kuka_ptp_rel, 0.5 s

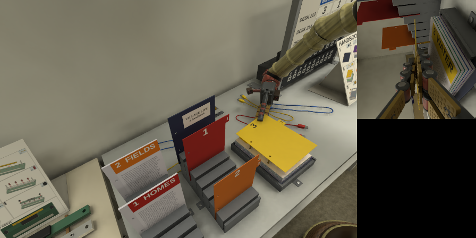R joints 7 60 27 58 58 101 123, 597 169 114, -44 89 -13, -1 -15 -99, 0. Torso joints 261. Base. Camera 304 688 630, 67 -36 -65, -58 -80 -15

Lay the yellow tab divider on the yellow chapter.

PTP_REL {A1 0.11, A2 1.72, A3 -0.31, A4 -1.18, A5 -0.13, A6 -0.06, A7 -0.22}
GRIP(0.0)
